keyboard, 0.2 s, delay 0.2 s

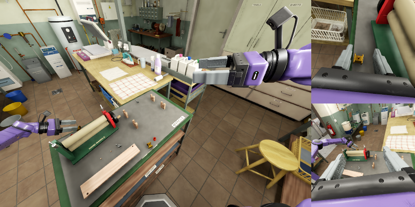R 127 133 277, -88 25 40, 43 5 90, 94. L -529 568 390, 64 58 51, 62 0 -79, 51. Base. Camera 1502, 0 69 72, 100 0 0

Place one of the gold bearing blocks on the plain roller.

L> f10 w1
